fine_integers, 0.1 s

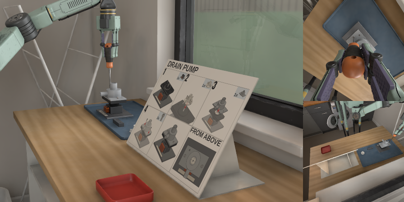R 776 91 251, 0 -1 -100, 57 -82 1, 31. Base. Camera -21 -1272 403, 58 78 -22, 80 -60 0
77649,9084,25079,29927,9296,10,3064,0,0,0

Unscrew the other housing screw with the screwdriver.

77730,9024,25079,31365,1235,87,29,-5,-3,0
